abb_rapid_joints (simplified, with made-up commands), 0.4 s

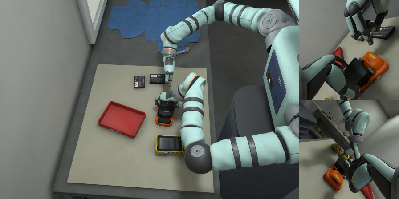R joints 46 61 -43 103 133 -58 -43, 459 -129 86, 3 38 -92, 7 92 38, 0, tips 17 37 68, 15 40 105, 5 36 62. L joints 78 27 -75 106 70 -107 123, 465 -33 54, 0 1 -100, -100 10 0, 39, tips 13 -4 99, 13 -75 100, 5 -37 56. Torso joints 242. Base. Camera 465 593 981, 7 -58 -81, -100 -7 -3
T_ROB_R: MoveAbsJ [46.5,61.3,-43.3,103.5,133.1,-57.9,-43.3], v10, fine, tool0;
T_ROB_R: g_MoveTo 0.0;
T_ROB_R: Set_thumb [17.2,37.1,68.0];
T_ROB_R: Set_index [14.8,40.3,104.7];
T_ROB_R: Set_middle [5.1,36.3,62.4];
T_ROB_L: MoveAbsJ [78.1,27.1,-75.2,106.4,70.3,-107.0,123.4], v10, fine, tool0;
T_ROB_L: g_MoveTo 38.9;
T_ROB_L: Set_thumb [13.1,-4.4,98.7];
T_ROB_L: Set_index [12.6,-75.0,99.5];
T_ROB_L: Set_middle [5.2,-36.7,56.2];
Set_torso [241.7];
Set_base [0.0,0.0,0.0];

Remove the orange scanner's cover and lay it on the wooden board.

T_ROB_R: Set_thumb [17.2,36.8,68.3];
T_ROB_R: Set_index [14.8,40.2,105.1];
T_ROB_R: Set_middle [5.0,36.3,63.0];
T_ROB_L: MoveAbsJ [78.7,27.3,-74.8,106.7,71.3,-107.6,123.5], v20, fine, tool0;
T_ROB_L: g_MoveTo 23.7;
T_ROB_L: Set_thumb [14.0,-17.4,97.7];
T_ROB_L: Set_index [13.6,-61.9,98.5];
T_ROB_L: Set_middle [5.2,-37.7,54.0];
Set_base [0.2,0.0,0.0];
